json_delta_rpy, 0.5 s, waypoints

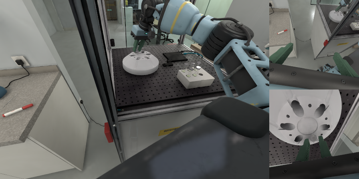R 633 -341 1195, 31 15 -94, -7 99 14, 25. L 196 310 1459, 61 -47 -63, -61 -79 -1, 110. Base. Head -29 42. Camera 110 -40 1431, 65 -35 -67, -48 -88 0

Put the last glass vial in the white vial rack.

{"right": {"position": {"x": -0.7, "y": 0.3, "z": -3.6}, "rotation": {"roll": 0.5, "pitch": -0.2, "yaw": 0.0}, "grip": 0.12}, "left": {"position": {"x": -0.1, "y": -0.2, "z": 0.3}, "rotation": {"roll": -0.1, "pitch": 0.0, "yaw": 0.1}}, "base": {"forward": 0.0, "left": 0.1, "turn_left": 0.0}}
